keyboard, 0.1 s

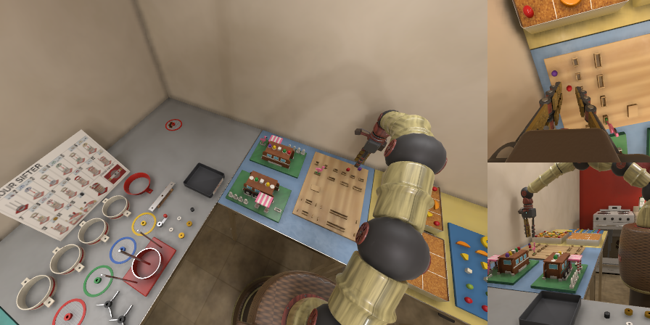R 592 830 604, 1 100 -2, -60 -1 -80, 30. Base. Camera 935, 0 81 59, 100 0 0

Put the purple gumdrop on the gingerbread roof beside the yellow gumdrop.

> d13 f11 w3 i1
